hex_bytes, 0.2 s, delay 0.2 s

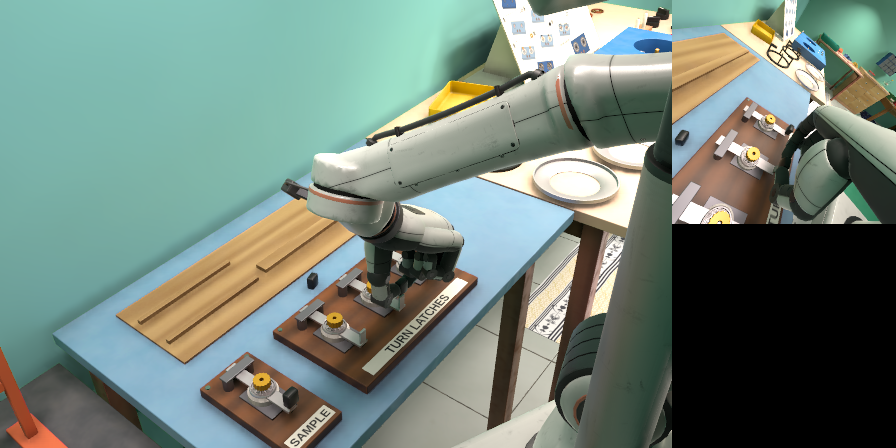R 71 675 782, 0 100 0, 69 0 73, 5, tips 24 47 154, 25 83 156, 9 64 89, -15 61 79, -31 59 72. Base. Camera 736, -2 57 82, 100 4 0

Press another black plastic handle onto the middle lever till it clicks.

7F77FB81C800800800FFF800800800800800800800800800800800800800800800800800800
